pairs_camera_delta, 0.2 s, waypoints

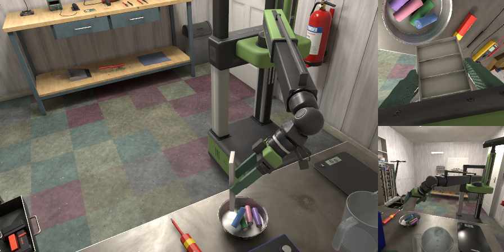R 139 158 834, -67 66 34, -20 28 -94, 89. Camera 1502, -6 -82 -58

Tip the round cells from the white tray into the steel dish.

position x=+5 y=-12 z=-8 rotation rx=-0.2 ry=-1.6 rz=+4.4 grip=-6
